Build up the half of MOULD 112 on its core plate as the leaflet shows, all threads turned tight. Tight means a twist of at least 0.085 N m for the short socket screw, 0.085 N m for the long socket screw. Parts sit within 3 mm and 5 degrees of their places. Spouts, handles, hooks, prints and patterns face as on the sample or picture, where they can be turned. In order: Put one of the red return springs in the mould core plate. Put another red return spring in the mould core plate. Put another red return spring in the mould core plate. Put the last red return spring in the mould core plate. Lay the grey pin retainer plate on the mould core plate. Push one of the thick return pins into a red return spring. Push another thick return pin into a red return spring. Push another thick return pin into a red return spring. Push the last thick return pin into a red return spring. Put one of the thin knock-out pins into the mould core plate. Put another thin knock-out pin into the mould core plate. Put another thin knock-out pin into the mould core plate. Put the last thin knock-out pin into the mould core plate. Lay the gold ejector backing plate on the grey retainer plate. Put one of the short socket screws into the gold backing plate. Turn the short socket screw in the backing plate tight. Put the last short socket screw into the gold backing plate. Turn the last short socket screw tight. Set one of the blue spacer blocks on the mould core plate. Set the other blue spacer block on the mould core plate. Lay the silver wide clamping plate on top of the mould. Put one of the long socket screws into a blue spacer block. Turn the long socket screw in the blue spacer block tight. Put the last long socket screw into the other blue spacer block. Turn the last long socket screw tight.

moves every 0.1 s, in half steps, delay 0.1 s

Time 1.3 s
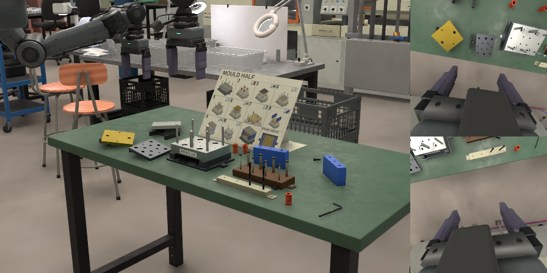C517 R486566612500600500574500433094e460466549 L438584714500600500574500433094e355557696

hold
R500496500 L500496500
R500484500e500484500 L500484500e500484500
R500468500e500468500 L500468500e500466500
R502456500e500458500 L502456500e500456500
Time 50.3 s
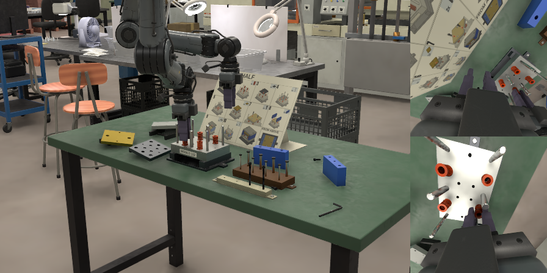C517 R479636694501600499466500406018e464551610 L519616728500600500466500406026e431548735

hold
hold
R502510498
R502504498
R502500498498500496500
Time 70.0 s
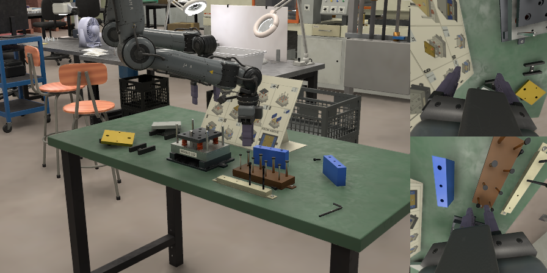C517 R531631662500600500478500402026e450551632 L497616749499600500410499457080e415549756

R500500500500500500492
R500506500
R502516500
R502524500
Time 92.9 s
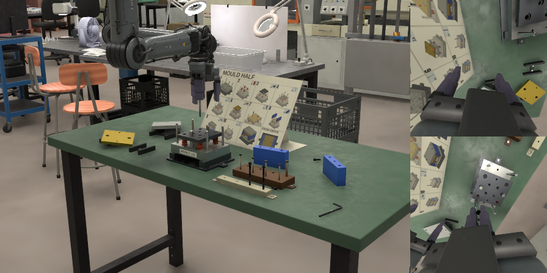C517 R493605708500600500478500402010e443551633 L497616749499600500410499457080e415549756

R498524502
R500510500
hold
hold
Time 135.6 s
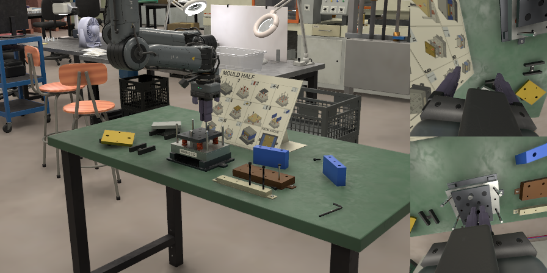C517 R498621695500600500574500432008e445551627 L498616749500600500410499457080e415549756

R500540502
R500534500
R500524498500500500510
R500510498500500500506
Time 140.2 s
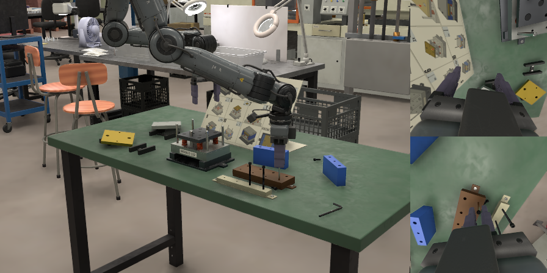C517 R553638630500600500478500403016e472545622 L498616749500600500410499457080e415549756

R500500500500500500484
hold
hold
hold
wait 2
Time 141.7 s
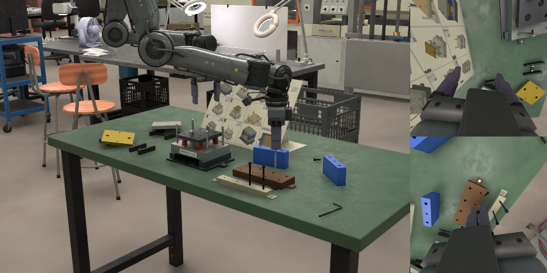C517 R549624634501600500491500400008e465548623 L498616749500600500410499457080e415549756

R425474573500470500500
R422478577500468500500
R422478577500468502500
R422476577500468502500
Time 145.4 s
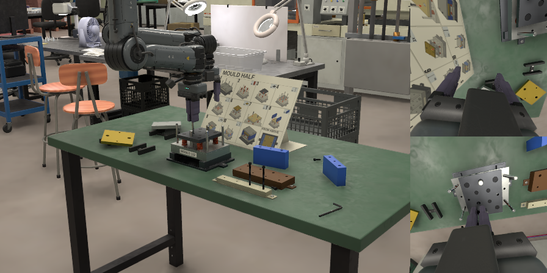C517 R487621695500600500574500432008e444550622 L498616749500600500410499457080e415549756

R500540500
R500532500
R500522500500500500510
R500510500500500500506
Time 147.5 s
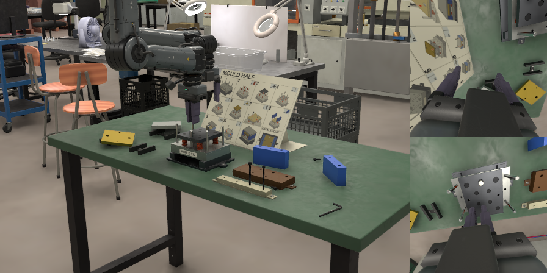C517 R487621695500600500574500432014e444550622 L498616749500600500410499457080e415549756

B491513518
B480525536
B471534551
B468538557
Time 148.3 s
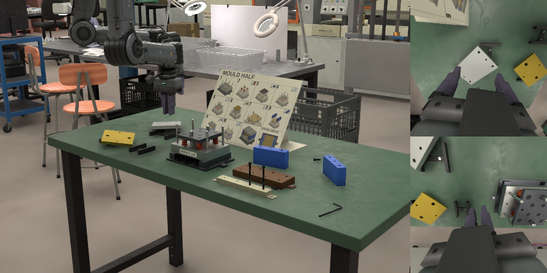C517 R462621729500600500587500451014e439550646 L460616784499600500422499437080e381549770

hold
hold
R499500502
hold
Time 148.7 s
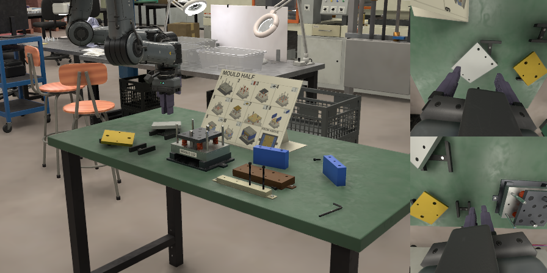C517 R462621729500600500588500452014e438550647 L460616783500600500422500437080e378549771

hold
hold
R497500501500500500506 L498500499500500500460
R487506500502496501500 L491504497502504501460
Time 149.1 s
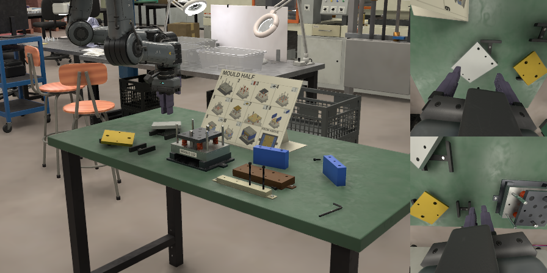C517 R462621729500600500588500452014e438550647 L460616784500600500423499437080e378549771

R470514500501490503500 L477510492503510503460
R444526502502482505500 L457520485505516504500
R421536502504476508500 L440528479506524506460
R406542501506470508500 L426534474507530509468
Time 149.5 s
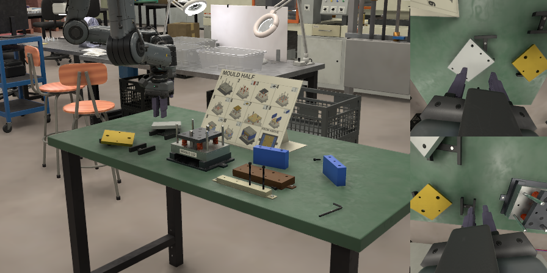C517 R453625729497600501592503461020e440550646 L453619781497600503417500444045e373548777

R402544502508468507500 L422538468507530509500
R400546501509468510500 L418538469507530511500
R400546501509468510500 L418538469505532510500
R406542503508470507500 L418538467505532510500
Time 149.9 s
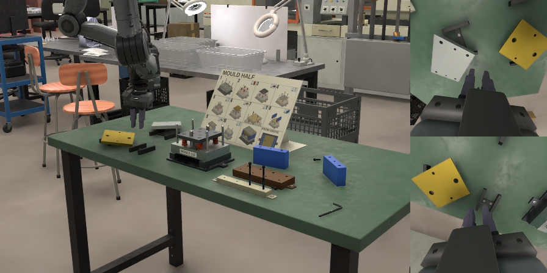C517 R431635729490599506598511485020e445550644 L435627774491599510406495465020e366542796

R414538504508474507500 L419538472506532513500
R438528502507480505500 L423536471504530512500
R462516499505488504500 L433532472502526511500
R483506500503494503500 L453522482501518509500
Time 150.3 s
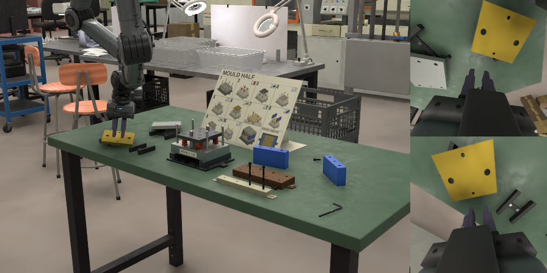C517 R414643730485599509599515503020e447550648 L418635768486598517401488488020e369538810

L472512490502512505500
L485506495501506503500
hold
hold
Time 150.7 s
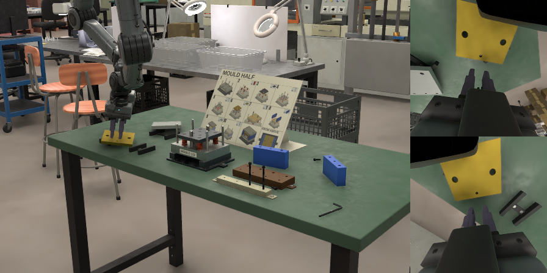C517 R413643730484598509599516505020e447550649 L412638766484597520401485495020e372538812

hold
hold
hold
L503500499
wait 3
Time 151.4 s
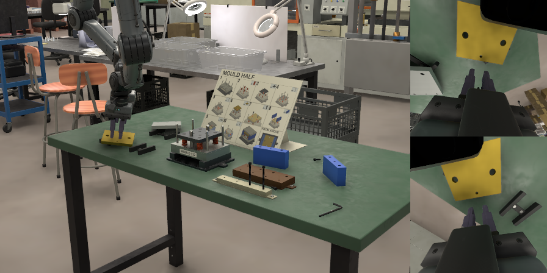C517 R413643730484598509599516505020e447550649 L412638766484597519401485495020e372538812

R499510502499500497540 L500508500500500500540
R498520506499500497540 L497518501500500500540
R497524508500500500540 L497526503500500500540
R498526506500500500540 L497528503498500499540
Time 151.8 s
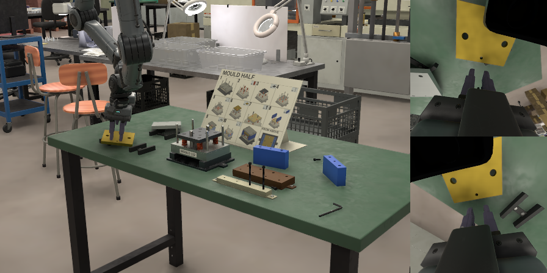C517 R413646731485598509599515505031e446550651 L412641766484597519401485495021e374539812

R497526503500500500540 L497526501498500499540
R495522507500500500540 L495522502500500500540
R497520503500500500534 L497520501500500500537
R497516503 L499518502
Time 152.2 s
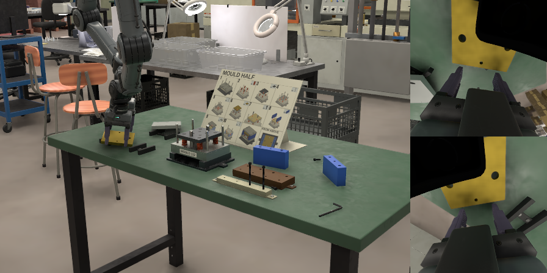C517 R412652732485598509599515505060e446550655 L411646766484597519401485495079e377539812

R497508509502500501500 L498512493498500499500
R497500514 L498506487496500499500
R498498516504502499500 L500504483496500501500
R502496524506502500500 L498504480496500501500
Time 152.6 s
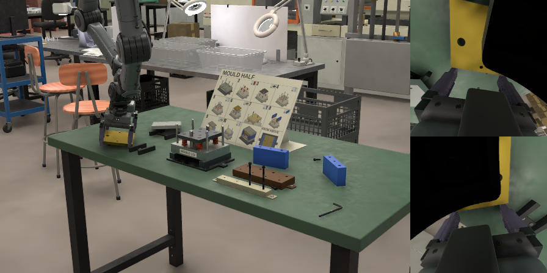C517 R411653733485598509599515505094e445550657 L411649766484597518401485495094e378540812

R502494530508502501500 L497506471494500500500
R500494536e507500517 L497508465492500499500
R501494539508502501500
hold
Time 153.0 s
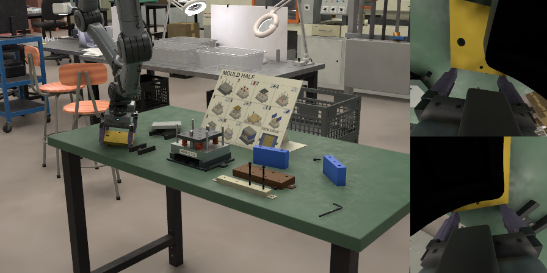C517 R411653733485598509599515505094e445550657 L411649766484597518401485495094e378540812

hold
R501484539 L497500465
R501474539 L497490465
R501454539507502498500 L497472465489500496500
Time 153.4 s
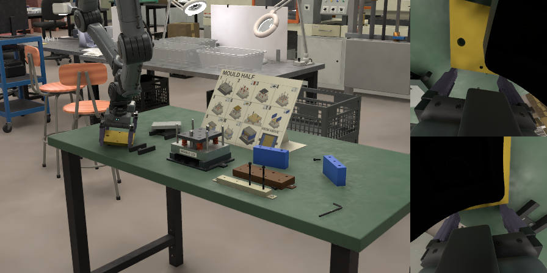C517 R411653733485598509599515505094e446551657 L411649766484597518401485495094e378540812

R501434539506502496500 L499452466486500493500
R501420539505502493500 L500438464482500491500
R503410533501504490500 L501430460481500489500
R507406528501504490500 L506428453481502489500
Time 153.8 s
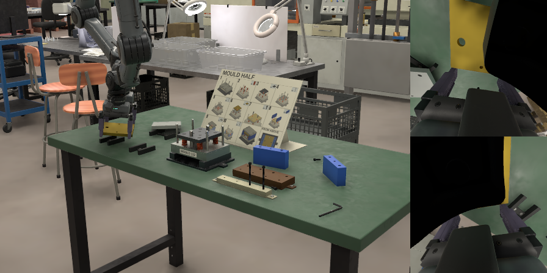C517 R412642732490599504599510505094e445551654 L411638765489598514401490495094e374536816

R512408519501502492500 L511430445481500489500
R525416502503500492500 L521434429478500490500
R531424490505500493500 L530440415480500491500
R541440474504500495500 L540452399482500491500
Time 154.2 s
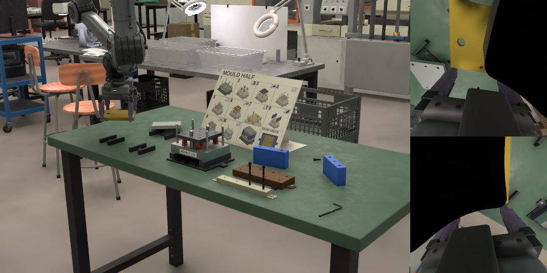C517 R416626727498600497600502505094e441550647 L415625760496600508400497495094e370532821

R549456462508500496500 L548466388483500494500
R556470456 L553478381
R557480452511498500500 L556486378488498498500
R556484454 L553488379
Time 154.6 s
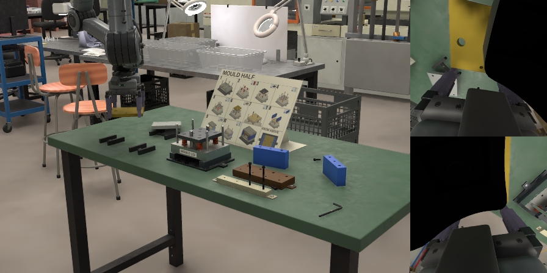C517 R427620711501600495600500506094e440547632 L426620744499600506400499494094e372539810

R556486456 L554488381
R556486456512500502500 L554488381486500497500
R556486456512498502500e522466442 L555488379486498497500
R556488456e532462445 L553488379
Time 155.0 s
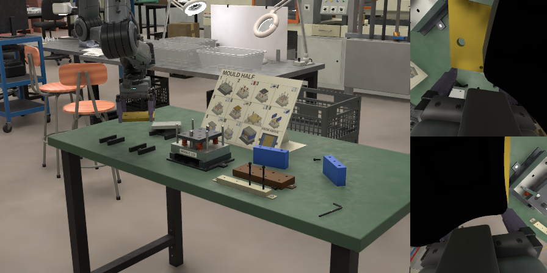C517 R439620694500600494600500508094e441540616 L437620727499600506400499492094e382548794

R556488456513500500500e532458445 L557486380488500498500
R553488457e529456447 L554484383488500498500
R549488464513500500500e531456454 L550484388486500497500
R538488482e528464468 L539484408
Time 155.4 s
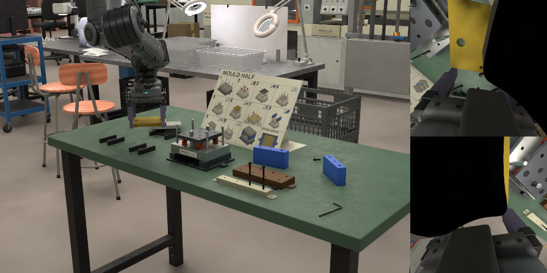C517 R450620676500600494600500509094e446531603 L448621709499600506400499491094e395551778

R525488502e519478483 L525484428488500498500
R509488522512500502500e508492494 L512484447
hold
hold
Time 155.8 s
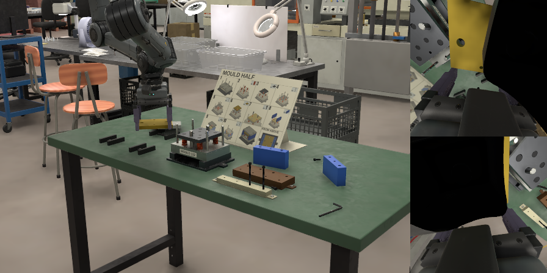C517 R455619670500600494599500510094e450525597 L453621703498600506401499490094e402551770

L502486463
hold
B501497505
R499490538 B501493515
B502488528
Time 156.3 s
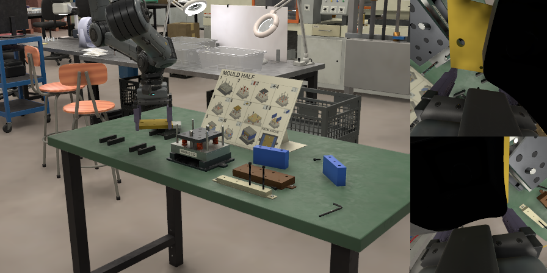C517 R455619670500600494599500511094e451525597 L453621703498600506401499489094e402551770

B503483540
B504478549
B504475558
B505472565
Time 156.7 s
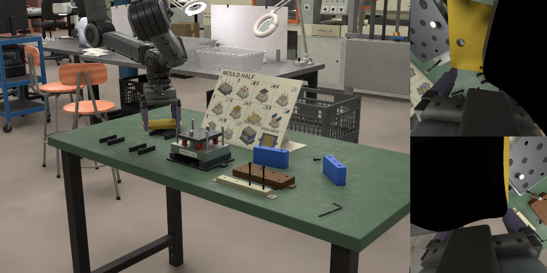C517 R464619670501600494598500522094e467525597 L457621702498600506402499478094e399551763

R493490537512502502500 B506470570
B506468574
B506468575
B507468575
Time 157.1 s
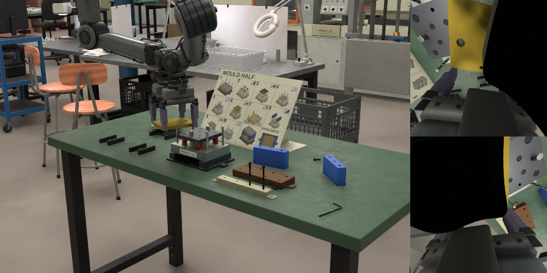C517 R479619671503600494591500542094e497525601 L465621702497600505409499458094e395551749

B507468573
B506470568
B505473562
B504477554
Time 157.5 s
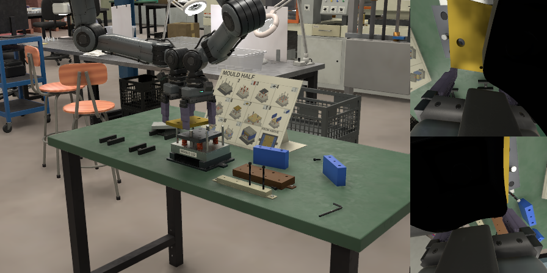C517 R494619677504600495579500561094e528525613 L474621704496600504421499439094e395551734

B503481546
B502485535
B502490523
B501495512
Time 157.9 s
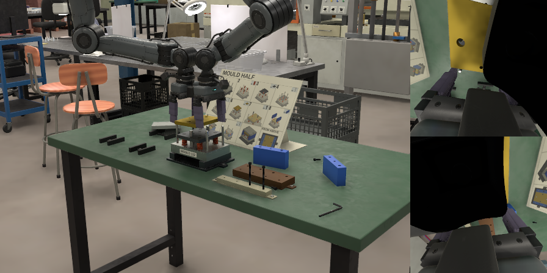C517 R502619682504600496569500572094e545525623 L479621706495600504431499428094e396551724

hold
hold
hold
hold
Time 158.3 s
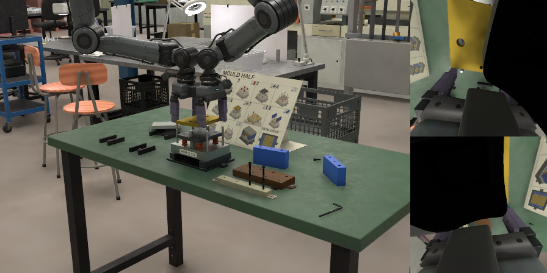C517 R503619683504600496568500574094e548525625 L479621706495600504432499426094e397551723

R477494529509500509500 L528484476491500489500
R478500530 L528484476493500488500
R475498530 L528484476494500490500
R474492528509500509500
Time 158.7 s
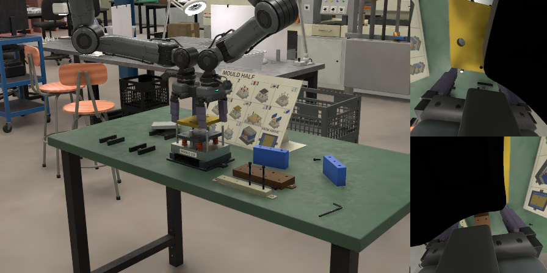C517 R504621683505600496567500574094e548525626 L480621706496600504433500426094e396551723

hold
hold
R474496528 L527494474
R474504528 L527502474
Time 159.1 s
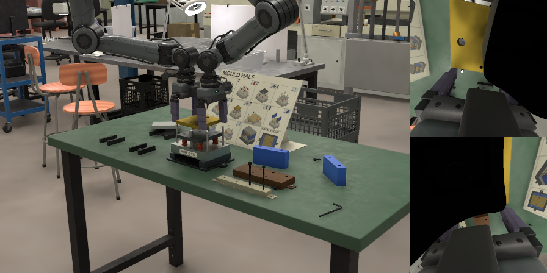C517 R504621684505600497567499574094e548525626 L480621706496600504433500426094e396551723

R474506528 L525504475
R474504528 L525504475
R474502528 L528502476
R474500528 L528496476
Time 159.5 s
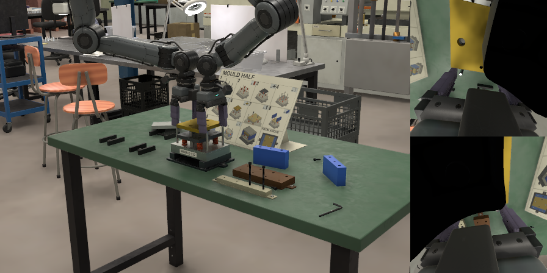C517 R504625684505600497567499574094e548525626 L480624706496600504433500426094e397551724

R473496526 L527492474
R473494526 L527492474
hold
R474490528
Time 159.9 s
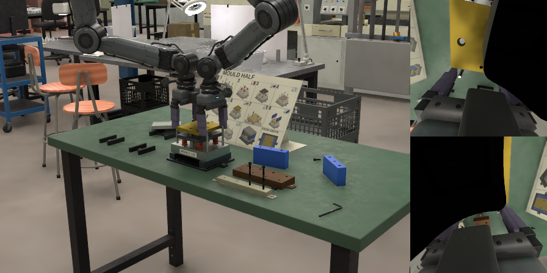C517 R504626684505600497567499574094e548526627 L480626706496600504433500426094e398551725

hold
hold
R473500526 L527496474
R474510528 L527506474
R474508528 L525506475
